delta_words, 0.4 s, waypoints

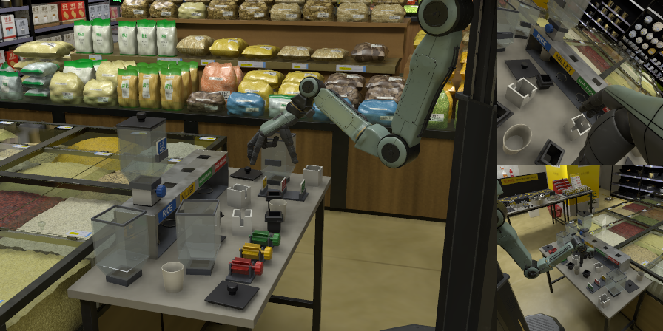R 76 614 1899, 0 100 0, -100 0 2, 115, tips 19 -13 147, 30 125 149, 8 126 150, -14 48 80. Base. Camera 1512, 0 32 95, 100 1 0

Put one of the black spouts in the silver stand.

R down 55t500500500r500500500 B500500500
